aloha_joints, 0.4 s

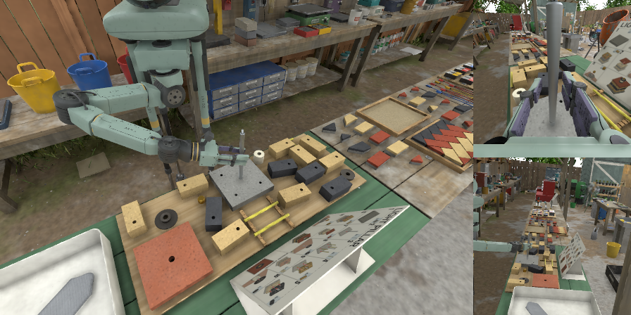R joints 58 103 -98 129 5 22 -95, 592 274 173, -3 97 -22, 100 3 0, 37. Torso joints 618. Base. Camera 1146 186 715, -70 9 -70, 12 99 1
[1.013, 1.793, -1.702, 2.248, 0.083, 0.379, -1.652, 0.30, 0.618, 0.000, 0.000, 0.000]

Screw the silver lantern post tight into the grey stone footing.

[0.911, 2.178, -1.545, 2.109, -0.284, 0.641, -1.010, 0.30, 0.617, 0.000, 0.000, 0.000]
